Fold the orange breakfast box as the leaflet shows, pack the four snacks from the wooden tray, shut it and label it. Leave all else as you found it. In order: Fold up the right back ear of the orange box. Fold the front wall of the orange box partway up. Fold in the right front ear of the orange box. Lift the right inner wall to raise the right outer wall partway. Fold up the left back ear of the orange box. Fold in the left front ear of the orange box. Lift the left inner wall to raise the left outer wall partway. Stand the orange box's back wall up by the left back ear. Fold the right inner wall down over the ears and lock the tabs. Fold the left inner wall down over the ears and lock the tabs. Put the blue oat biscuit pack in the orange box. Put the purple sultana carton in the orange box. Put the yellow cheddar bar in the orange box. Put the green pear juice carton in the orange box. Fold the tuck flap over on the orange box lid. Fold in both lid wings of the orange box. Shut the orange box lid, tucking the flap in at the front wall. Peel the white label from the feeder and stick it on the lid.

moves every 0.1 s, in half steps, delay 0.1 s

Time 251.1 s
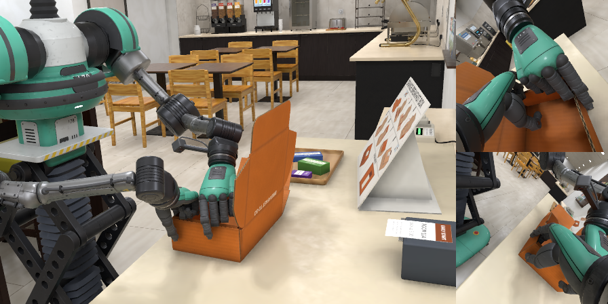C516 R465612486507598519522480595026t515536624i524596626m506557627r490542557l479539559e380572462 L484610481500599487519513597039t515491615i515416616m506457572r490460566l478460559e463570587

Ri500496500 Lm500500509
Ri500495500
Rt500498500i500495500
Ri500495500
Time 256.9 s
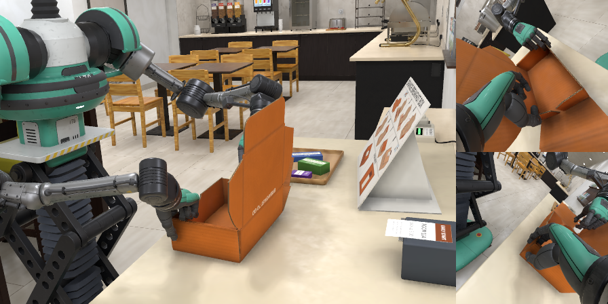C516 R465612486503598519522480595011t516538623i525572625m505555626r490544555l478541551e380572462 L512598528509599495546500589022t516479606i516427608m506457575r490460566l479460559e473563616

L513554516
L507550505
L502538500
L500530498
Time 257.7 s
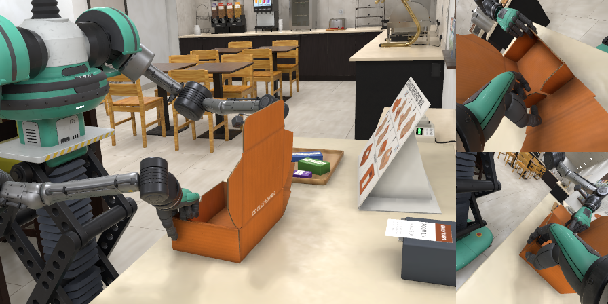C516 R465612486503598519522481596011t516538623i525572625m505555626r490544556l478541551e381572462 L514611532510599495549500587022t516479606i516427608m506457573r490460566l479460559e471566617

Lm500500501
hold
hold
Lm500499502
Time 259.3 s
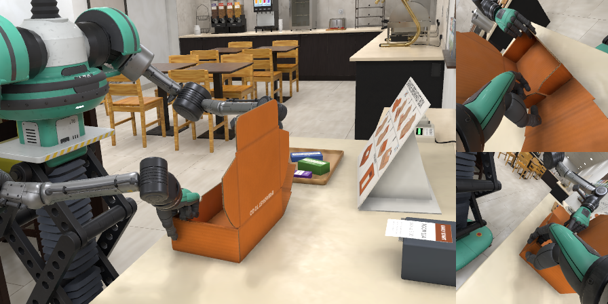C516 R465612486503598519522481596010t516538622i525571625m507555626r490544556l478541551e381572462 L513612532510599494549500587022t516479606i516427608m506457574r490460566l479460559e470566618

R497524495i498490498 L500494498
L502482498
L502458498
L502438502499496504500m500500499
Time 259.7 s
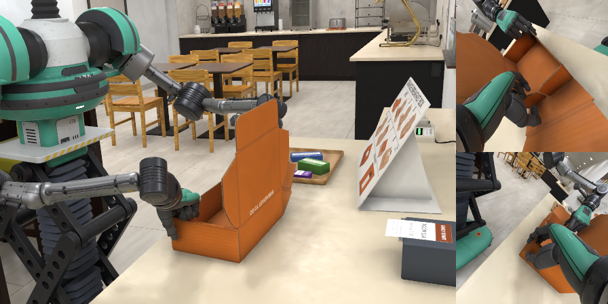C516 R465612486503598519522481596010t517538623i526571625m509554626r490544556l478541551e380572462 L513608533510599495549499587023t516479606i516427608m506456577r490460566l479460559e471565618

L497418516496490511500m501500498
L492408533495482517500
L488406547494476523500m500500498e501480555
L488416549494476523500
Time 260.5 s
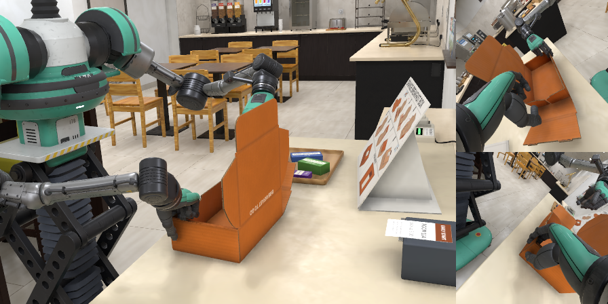C516 R465612486503598519522480595010t517538623i526571625m509554626r490544556l478541551e380572462 L509584543494599490531512594023t516479606i516427608m506456574r490460566l479460559e471561630

hold
hold
L501500496
hold
hold
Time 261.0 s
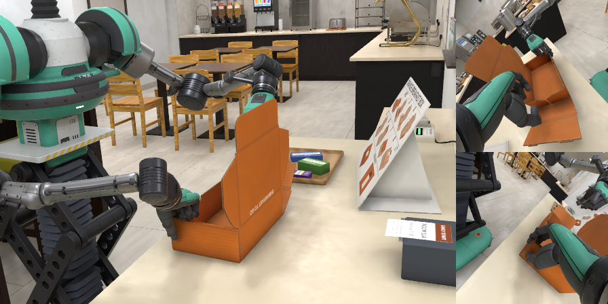C516 R465612486503598519522480595010t517538623i526571625m509554626r490544556l478541551e380572462 L509584543494599490531511594023t516479606i516427608m506456574r490460566l479460559e472561630

hold
L502500498t500500502i500499502m500501501
Lt501505509i500492511m500500512
Lt502515516i502480517m499489533
Lt499525515i506472512m499458546
Lt497525507i506482505m501446536
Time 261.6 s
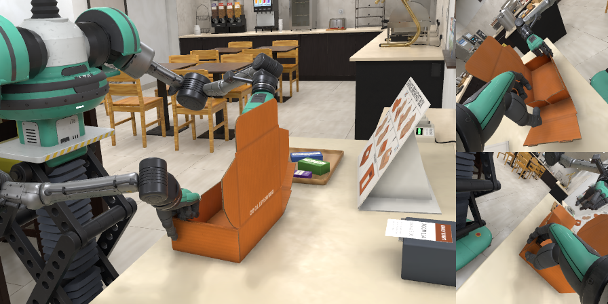C516 R465612486503598519522480595010t517538623i526571625m509554626r490544556l478541551e380572462 L509583543494599490531511594044t518490620i517410623m505451600r490460566l479460559e472561630

Lt499516501i505493501m501457515
Lt499507499i502498500m501478501
Lt500503499i501497499m501488499
hold
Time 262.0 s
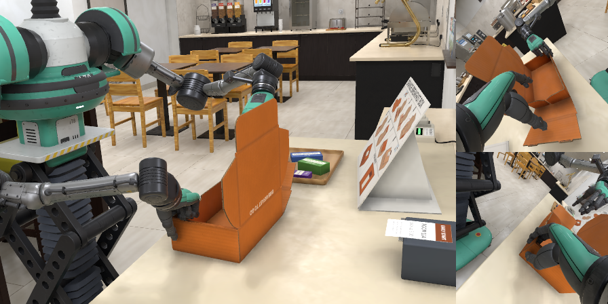C516 R465612486503598519522480595010t517538623i526571625m509554626r490544556l478541551e380572462 L509583543494599490531511594096t515511624i523396625m506399625r490460566l479460559e472561630

L503502496m500496500
Lt500501500
hold
hold
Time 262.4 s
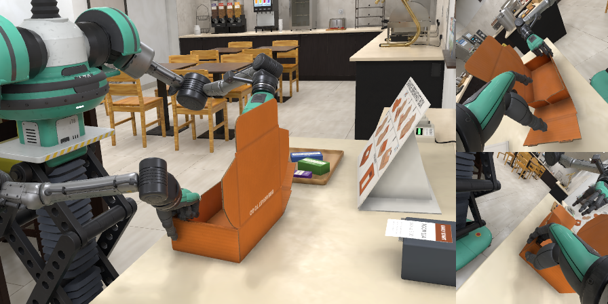C516 R465612486503598519522480595010t517538623i526571625m509554626r490544556l478541551e380572462 L509584543494599490531511594096t515512623i523397625m506394625r490460566l479460559e472561630

hold
L516508523498500502500t500495501i501504500m500505500
L530518550493500503500
L542526574491498503500t500496501i500502500m500505500
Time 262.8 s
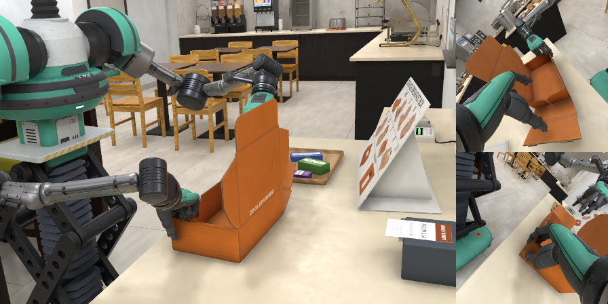C516 R465612486504598519522480595010t517538623i526571625m509555626r490544556l478541551e380572462 L511584546494599489531513594095t515509624i524401626m506396625r490460566l479460559e470561633

L543530580489498502500t500495500m500505500
L547530585489500502500m500505500
L547530585489500504500i500495498m500503500
L545530583489500502500t500493501i500496499m500504500r500500499
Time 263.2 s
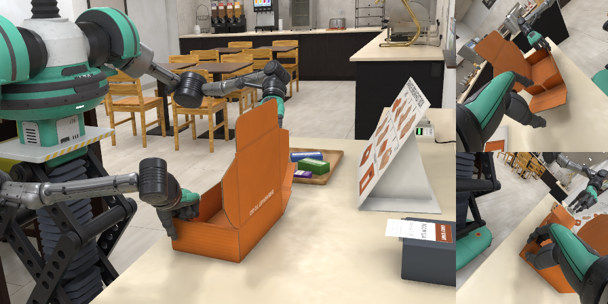C516 R465612486503598519523480595010t517538623i526571625m509554626r490544556l478541551e380572462 L519590562492598481530521593084t515503624i523405627m506403625r490460566l479460559e467560640

L542532578t499500500i501493498m501500500r499500500
L534538565507500497500i501497498m500499500r499500500
L527540545515500494500t500503500i501498499r500500501
L514528523515500494500i500498499
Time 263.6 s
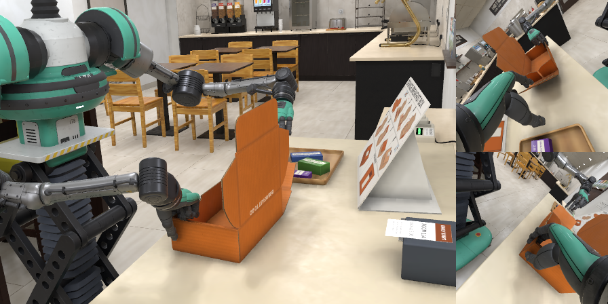C516 R465612486503598519523481595010t517538623i526571625m509554626r490544556l478541551e380572462 L527596577493598479530522593084t515502624i524403627m506403625r490460566l479460559e467559642

hold
Li500496498
Lt500498500i500493498m500502500r500500499
Lt500489501i500497499m500506500r500500498l500500499
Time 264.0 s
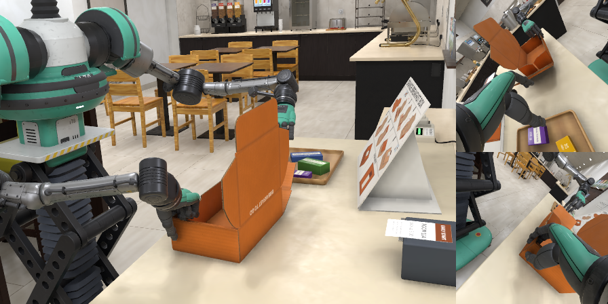C516 R465612486503598519522480595010t517538623i526571625m509554626r490544556l478541551e380572462 L528599579495599484530517594084t515503625i523405627m506403625r490460567l479460559e467559643

L502512490t500481501i500502500m500509500r500500497l500500497
L500530478t500482501i500505501m500508500r500500497l501500497
L494538463t500510499i501497498m500494500r500500502l500500501
L486530451i501496498r500500502l500501502
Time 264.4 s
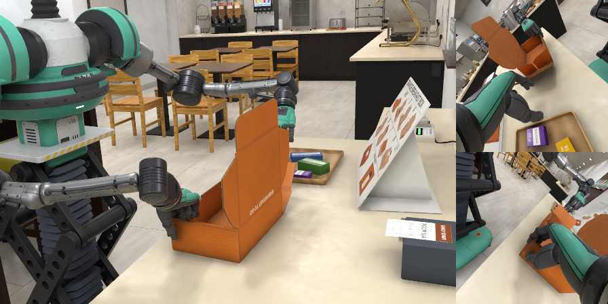C516 R465612486503598519523480595010t517538623i526571625m509554626r490544556l478541551e380572462 L527602577494599484530517594059t515485626i523410628m506412625r490460563l479460556e467561640

L479506444i500496498l500500502
L476482439500502500500i500496498l500500501
L476464439498504500500i500496498r500500501
L474460437496504501500i501496498
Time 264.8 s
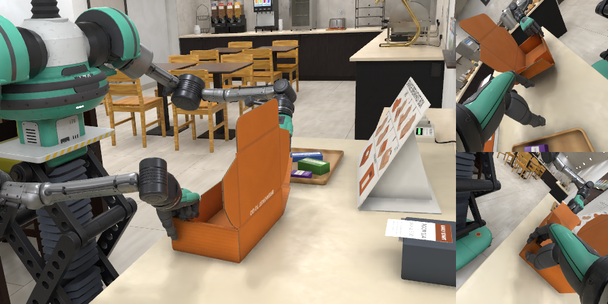C516 R465612486503598519523481595010t517538623i526571625m509554626r490544556l478541551e380572462 L523602566494599484531517593081t515502625i523410628m506403625r490460566l478461559e467563637

L471468434495504503500i501496498
L469476432493502503500i500496498
L469486430493502503500i500496498
L467498430i500496498
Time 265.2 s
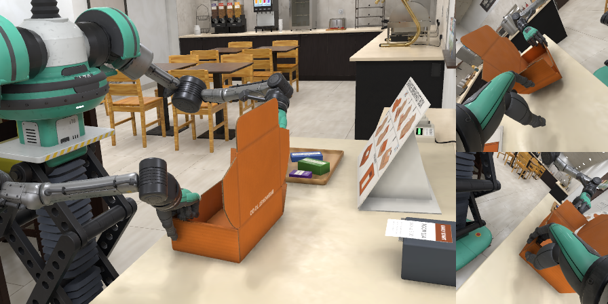C516 R465612486503598519523480595010t517538623i526571625m509554626r490544555l478541551e380572462 L517596553493598480533521592081t515503625i523410628m506403625r490460566l478461559e467565633

L469508432496504501500i501496498e502512474
L472516438496504501500i501496498m501499500
L477522445498506502500i500496498
L482526452500506500500i501490496
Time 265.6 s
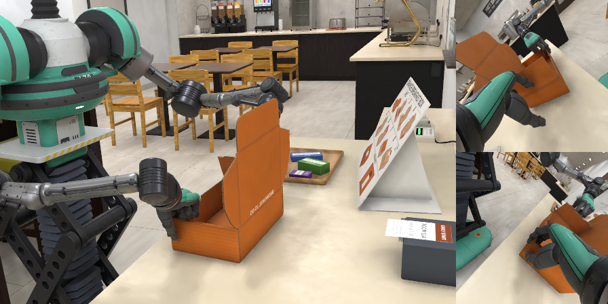C516 R465612486503598519523480595010t517538623i526571625m509554626r490544555l478541551e380572462 L510597541491597478535524591079t515503625i523413629m506404625r490460566l478461559e467567628

L485528457507508497500i501487495m500499500
L488528463515506494500i501488494
L492520474515504494500i501492496
L496512487509502495500i500500501
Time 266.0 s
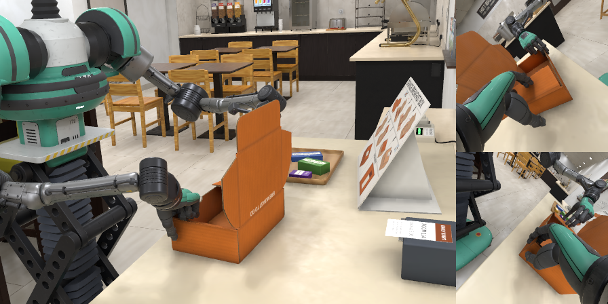C516 R465612486503598519523481595010t517538623i526571625m508554626r490544555l478541551e381572462 L507602534492598484539518590086t515503625i524401623m507404625r490460566l478461559e469568622

Li500503502
Li500504502
hold
L502504498t500498500i500505501m500503501
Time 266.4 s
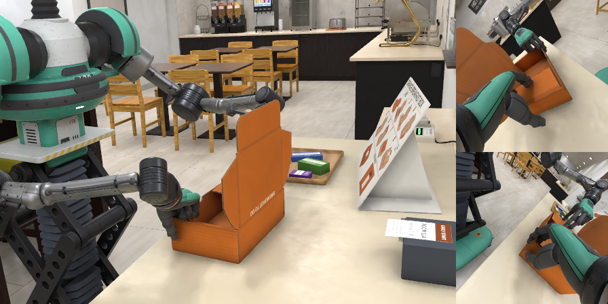C516 R465612486503598519523481595010t517538623i526571625m508554626r490544555l478541551e380572462 L507603533494599486540516590085t515503625i524403625m506403625r490460566l478461559e469568622

L507510497502504500500t500496500i500506500m500506500
L511518496504506501500t500496500m500505500
L513522494504508499500t500496500i500504500m500505500
L513522492504508499500t500496500i500506500m500505500
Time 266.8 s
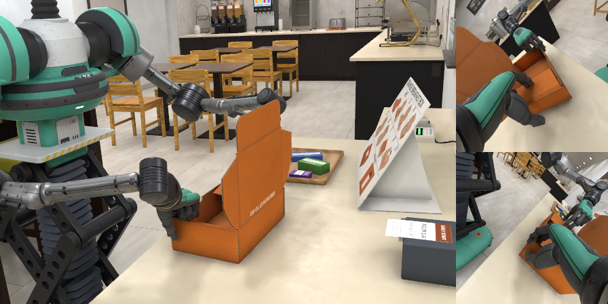C516 R465612486503598519523481595010t517538623i526571625m508554626r490544555l478541551e381572462 L508605533493599487543515589076t515499625i524409625m507406625r490460566l478461559e470567620

L512522492504508499500t500496500m500505500
L509522493504508499500t500496500i500505500m500505500
L507518495502508498500t500496499i499500500m499500500
L507514495502506498500i499500500
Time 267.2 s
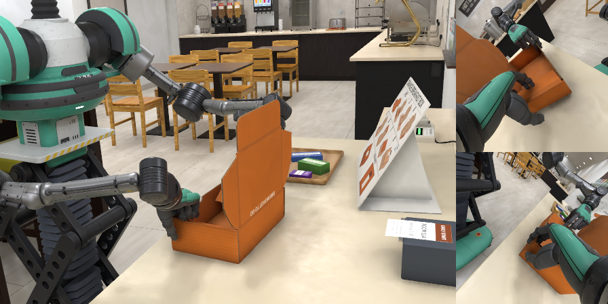C516 R465612486503598519523481595010t517538623i526571625m508554626r490544555l478541551e381572462 L509608532493599489548513587067t515494625i525413625m507411625r490460566l478461559e471566616

L505510495502504498500t500496500
L505506495502504498500t500494500
hold
L503502496500504500500t500496500
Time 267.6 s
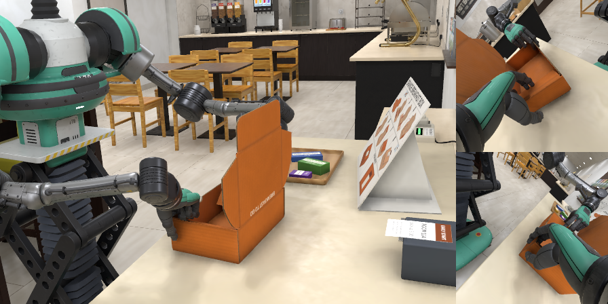C516 R465612486503598519523481595010t517538623i526571625m508554626r490544555l478541551e381572462 L510610532494599490551512585062t515488624i524411625m506410625r490460566l478461559e471566614

Lt500496500
L503502494500504500500
Lt499497500
L503504496502502500500t499498500
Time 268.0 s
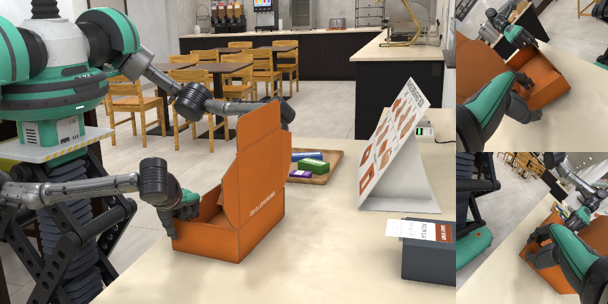C516 R465612486503598519523481595010t517538623i526571625m508554626r490544555l478541551e381572462 L510610531493599489554512584058t516484624i524411625m506410625r490460566l478461559e472566613

Lt500498500
L503502496t500498500
Lt500498500
Lt500498500
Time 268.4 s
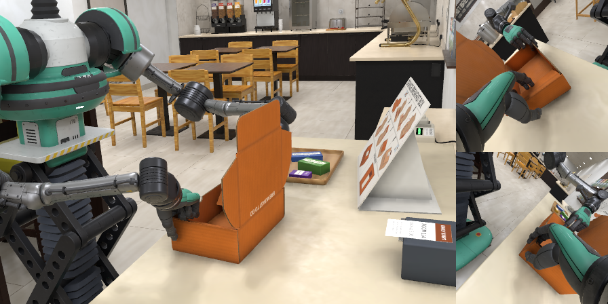C516 R465612486503598519523481595010t517538623i526571625m508554626r490544555l478541551e380572462 L510610531493599490554512583056t515481624i524411625m506410625r490460566l478461559e472565613

hold
Lt500498500
hold
Li500504501m500503501r500500499
Lt500496499i500505500m500504500r500499498l501500499
Li500506500r500500497l501500498
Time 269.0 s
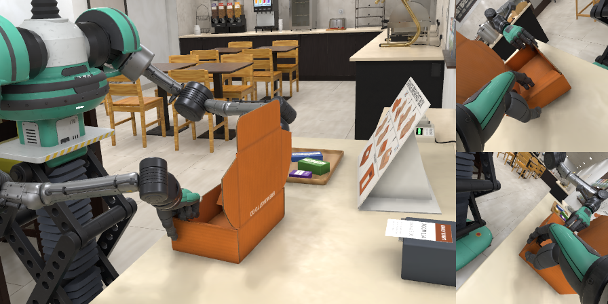C516 R465612486503598519523481595010t517538623i526571625m508554626r490544555l478541551e380572462 L510610531493599490554512583052t515479624i524412625m506411625r490460566l478461559e472565613

Lm500503500r500500497l501500498
Lt500498500i499505500m500503500r500499498l500499498
Lt500498500i499506500r500499498
Lt500498500m500503500
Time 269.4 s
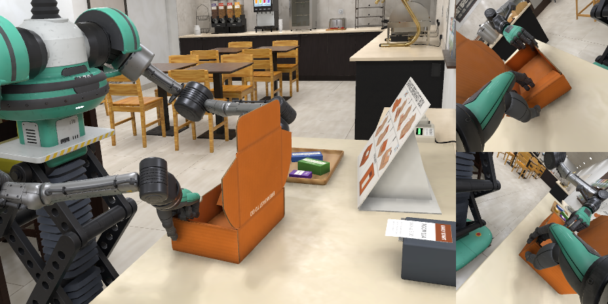C516 R465612486503598519523481595010t517538623i526571625m508554626r490544555l478541551e381572462 L510610531493599490554512583046t515475623i524414625m506413625r490459563l479460556e472566613

Lt500498500
Li500506500m500503500
Lm500503500
Lt500499500i500506500m500503500
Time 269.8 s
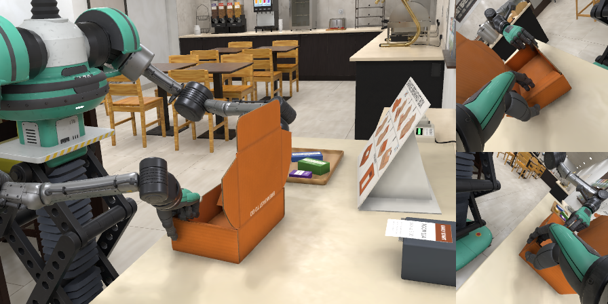C516 R465612486503598519523481595010t517538623i526571625m508554626r490544555l478541551e381572462 L510610531493599490554512583043t515473623i524415625m506415625r490459562l479460556e472566613

Lt500499500
Lt500498500m500503500
Li499506500
Lm500503499
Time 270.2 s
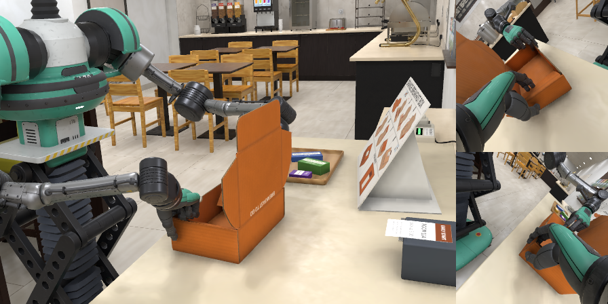C516 R465612486503598519523481595010t517538623i526571625m508554626r490544555l478541551e381572462 L510610531493599490554512583040t516472623i524416625m506416626r490459562l479460556e472566613

Lt500499500m500503499
Lt500499500i500506500m500503500
hold
Lt500499500m500503500
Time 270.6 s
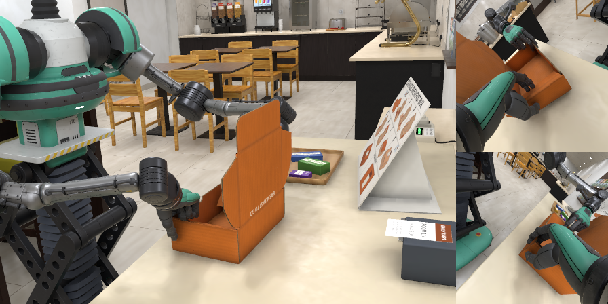C516 R465612486503598519523481595010t517538623i526571625m508554626r490544555l478541551e381572462 L510610531493599490554512583038t516470623i524417625m506418625r490459562l479460556e472566613

Lt500499500i499506500
Lt500499500
Lt500499500
Lm500503500
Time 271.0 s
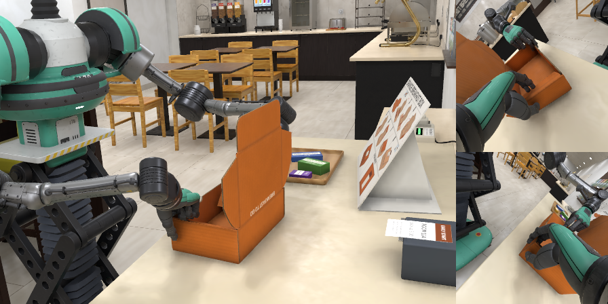C516 R465612486503598519523481595010t517538623i526571625m508554626r490544555l478541551e381572462 L510610531493599490554512583036t516470623i524418626m506418625r490459562l479460556e472566613

Li500506499
Lt500499499
Lr500500501
L504504501
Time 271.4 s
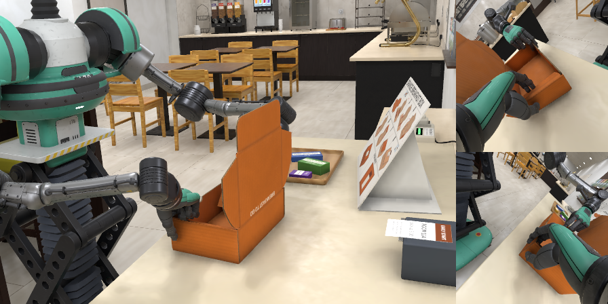C516 R465612486503598519523481595010t517538623i526571625m508554626r490544555l478541551e381572462 L510610531493599490554512583034t516469623i524420625m506419625r490459562l479460556e472566613

Lt500499500
hold
hold
Ll500501501
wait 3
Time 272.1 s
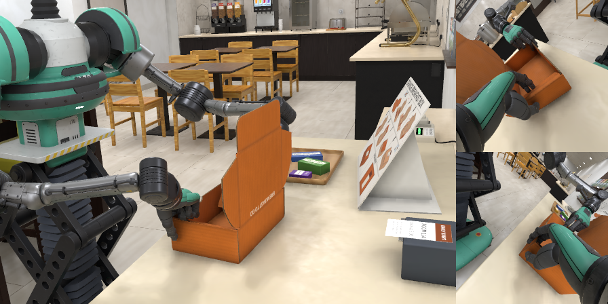C516 R465612486503598519523481595010t517538623i526571625m508554626r490544555l478541551e381572462 L510610531493599490554512583033t516469623i524420625m506420625r490459563l478461557e472566613

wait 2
Lt500499500m500502499
hold
Li500505500
hold
Lt499499501i497506500m498506500
Lt500488501i498507502m498508502
Lt501487500i499515497
Li500515497
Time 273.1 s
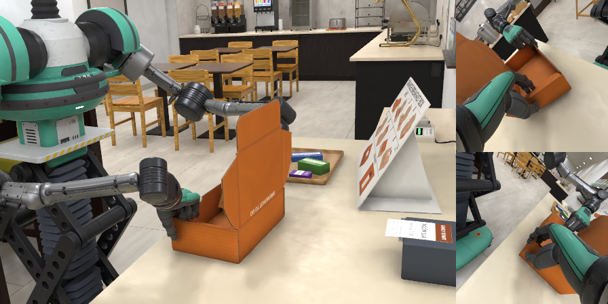C516 R465612486503598519523481595010t517538623i526571625m508554626r490544555l478541551e381572462 L510610531493599490554512583027t515466625i522423627m504424627r490459563l478461557e472566613

Li500511497m500503500
Lt500492498i500506499m500502500
Lt500491498i500505499m500503500
Lm499503500
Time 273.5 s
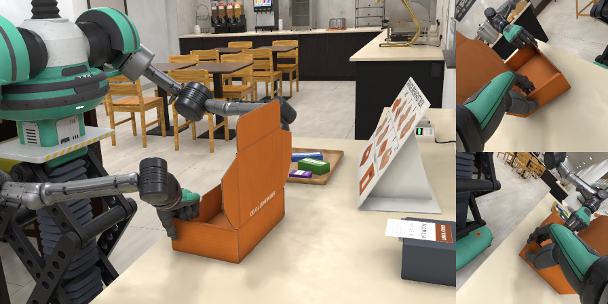C516 R465612486503598519523481595010t517538623i526571625m508554626r490544555l478541551e381572462 L510610532493599490554512584020t516463625i523429625m504428627r490459563l478461557e472565613

hold
hold
hold
hold
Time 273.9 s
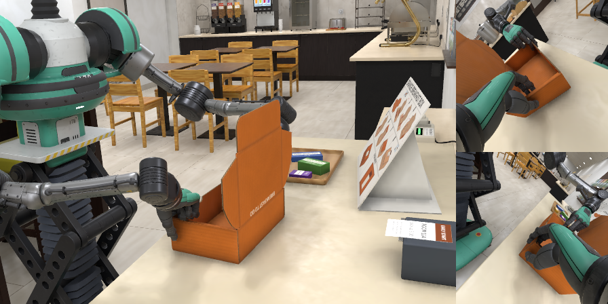C516 R465612486503598519523481595010t517538623i526571625m508554626r490544555l478541551e380572462 L510610532493599490554512584019t515463626i523429625m503428627r490459563l478461557e472565613

Lt500495499i501499501m503505498r500501503l501500503
Lt501485495i500503500m503510496r500500502l501500501
Lt502476490i499509498m502514494r500500499l500499498
Lt503470487i499513497m500515494r500500497l500500497
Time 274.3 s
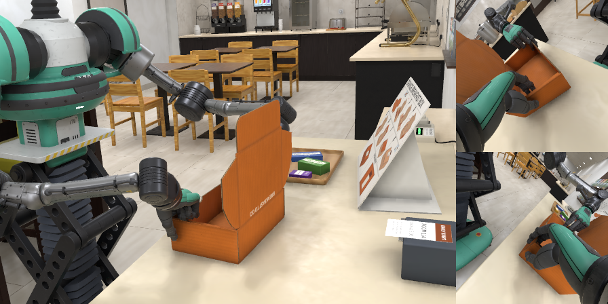C516 R465612486503598519523481595010t517538623i526571625m508554626r490544555l478541551e380572462 L510610532494599490554512584017t515462625i523429625m506431626r490460565l479461559e472565613

L499502496i499510497l501500498
Lr500500497l501499498
Lt504474488l501499498
Lr500500497l500500498
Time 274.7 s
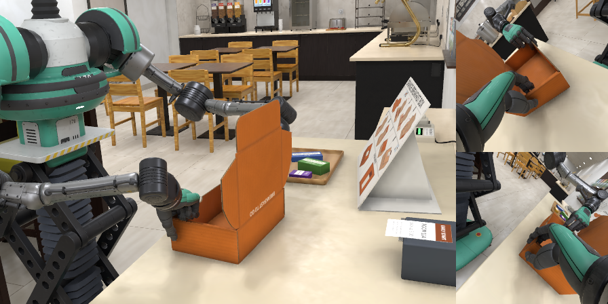C516 R465612486503598519523481595010t517538623i526571625m508554626r490544555l478541550e380572462 L510610532494599491554511584012t515459625i523431625m505432625r491460560l479460555e472565613

Lm500512496r500500497l500500498
hold
Lr499499498l500499498
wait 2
Lt505474488r500499499l500499499
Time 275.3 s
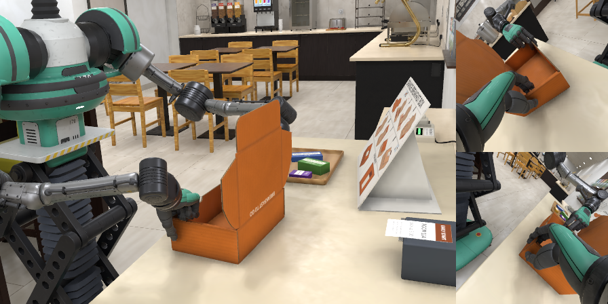C516 R465612486503598519523481595010t517538623i526571625m508554626r490544555l478541550e380572462 L510610532494599491554511584012t515459625i523431625m506432626r490458556l478458551e472565613

hold
hold
Lr500498499
hold
hold
L499502496t506466482i499514496m500516494
Lt507464480i499515496m500517493
L500502498t507463479
Li499516495m499518493
L500502498
hold
L502502500
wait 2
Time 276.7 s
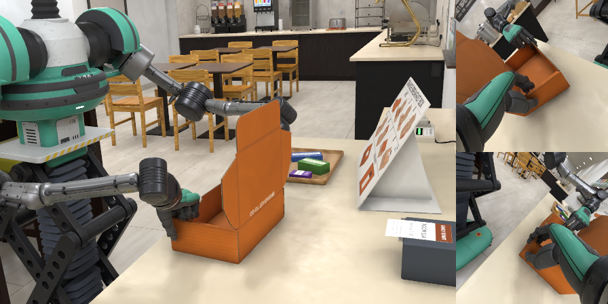C516 R465612486503598519523481595010t517538623i526571625m508554626r490544555l478541550e380572462 L510610532493599490554512583011t516458624i524431625m505432626r490457556l478458551e472565613

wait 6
L502502498495500503500
L502502498493500505500
L504502501489500506500
L504502501488500508500
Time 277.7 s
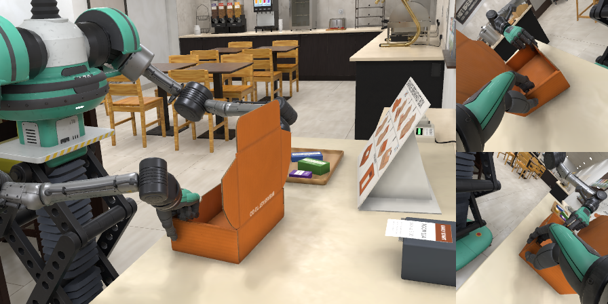C516 R465612486503598519523481595010t517538623i526571625m508554626r490544555l478541550e380572462 L511610532491599487554516583011t516458624i524431625m505432626r490457556l478458551e471566614

L504504501486500510500t507465480
L502504500488500510500
L502502500488500508500
L502502498488500508500
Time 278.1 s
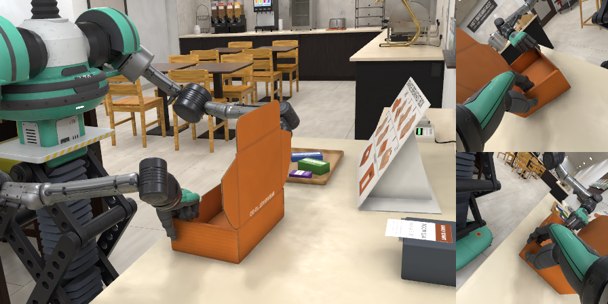C516 R465612486503598519523481595010t517538623i526571625m508554626r490544555l478541550e380572462 L511610533486597478552526581011t517457624i524430625m505431626r490457556l478458551e471567613

L502502498488500508500
L502502498488500508500t507467482i497519494
hold
hold
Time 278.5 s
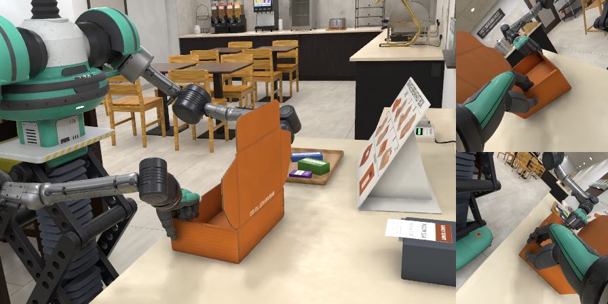C516 R465612486503598519523481595010t517538623i526571625m508554626r490544555l478541550e380572462 L511610533481594471551534579011t517456624i524430625m505431627r490457556l478458551e470568613

hold
hold
hold
hold
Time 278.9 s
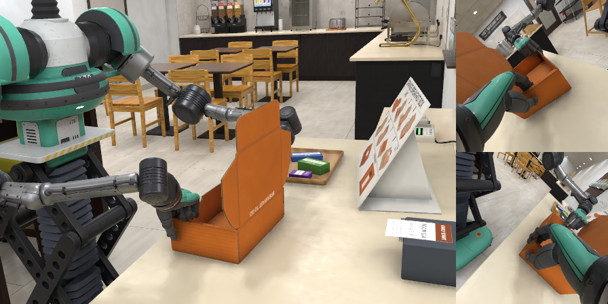C516 R465612486503598519523481595010t517538623i526571625m508554626r490544555l478541550e380572462 L511610533481594471551535579010t516456623i524430625m505431627r490457556l478458551e470568613

hold
hold
hold
hold
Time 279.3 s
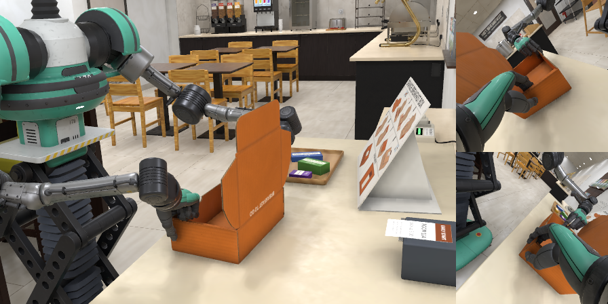C516 R465612486503598519523481595010t517538623i526571625m508554626r490544555l478541550e380572462 L511610533481594471551535579010t516456623i524430625m505431627r490457556l478458551e470568613

hold
hold
Lt507469482i498519493
hold
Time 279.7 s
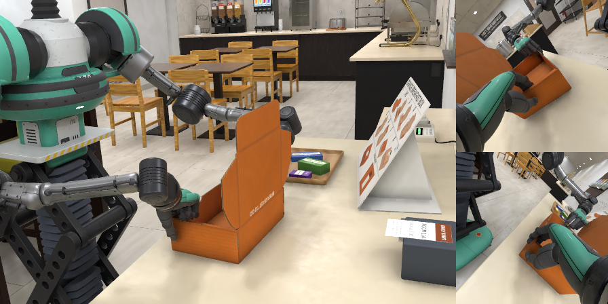C516 R465612486503598519523481595010t517538623i526571625m508554626r490544555l478541550e380572462 L511610533481594471551535579009t516456623i524430625m505432627r490457556l478458551e470568613

hold
hold
hold
hold
